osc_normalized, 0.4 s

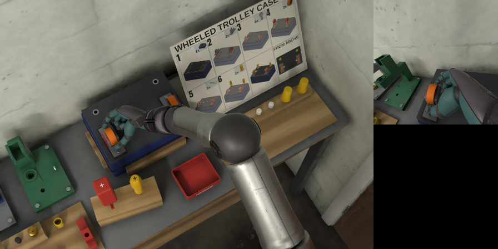R 571 381 913, -26 67 -70, 93 36 0, 39, tips 15 10 125, 15 83 125, 7 44 70, -10 40 62, -22 40 55. Base. Camera -82 262 2330, 42 -6 -91, -17 -99 -1

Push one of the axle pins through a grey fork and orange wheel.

[-0.002, -0.004, 0.114, 0.000, 0.000, 0.000, 0.19, 0.000, 0.000, 0.000, 0.000, 0.000, 0.000, 0.000, 0.000, 0.008, 0.001, 0.000, 0.007, 0.000, 0.000, 0.000, 0.000, 0.000, 0.000]
